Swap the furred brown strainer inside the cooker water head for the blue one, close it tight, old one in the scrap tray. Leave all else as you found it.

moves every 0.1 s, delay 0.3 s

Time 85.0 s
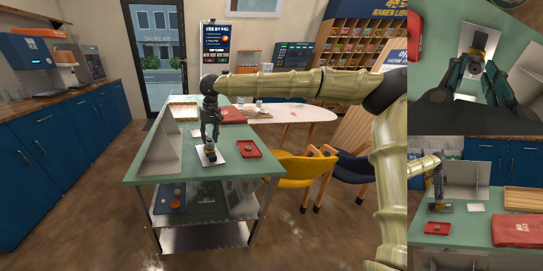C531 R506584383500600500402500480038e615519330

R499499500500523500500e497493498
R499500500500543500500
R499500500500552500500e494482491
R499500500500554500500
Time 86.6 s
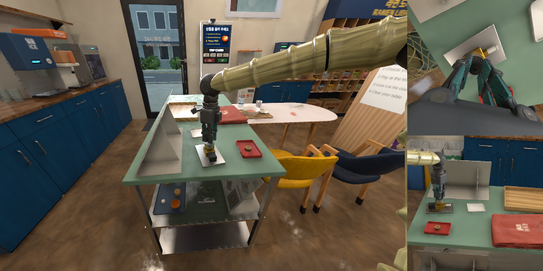C531 R506584384500600499569501573023e597488313

R499500501500560500500e465474479
R499500501500560500500
R499500501500559499500e457476478
R499500500500559499500
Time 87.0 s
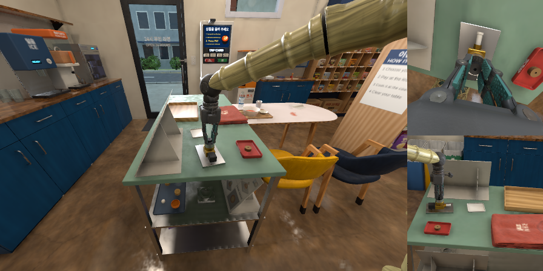C531 R506584384500600499600500493023e584477305

R499500500500560499500e451480477
R499500500500560499500
R499500499500560499500e446487478
R499500499499560499500
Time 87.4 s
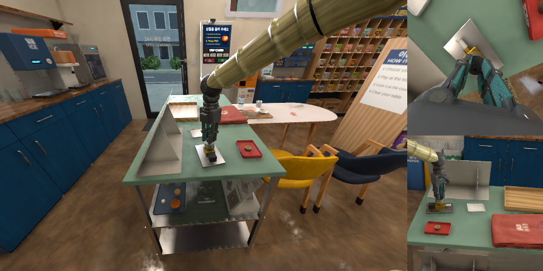C531 R507584384499600500557500418023e565468295

R498500499499554499500
R498500499499532499500
R498500499500511499515
R499500499500500500500
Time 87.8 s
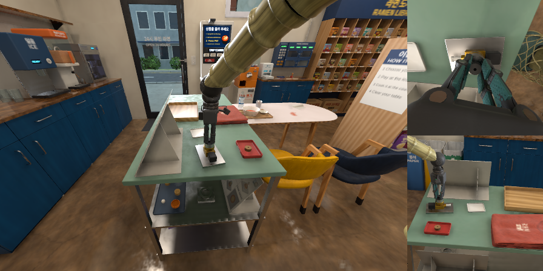C531 R507584383499600500471500404023e542463286

R499500499500491500500e511501505
R500500500500470500500
R501500501500451500500e546505518
R502500501500442499500
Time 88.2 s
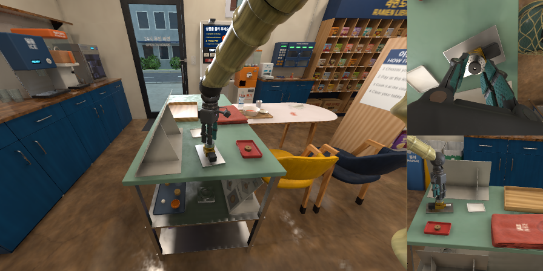C531 R507584383500600500456500410038e541463286

R501500501500440499500e553513522
R499500500500440500500
R500500501500441500500e550519523
R500500501500441500500
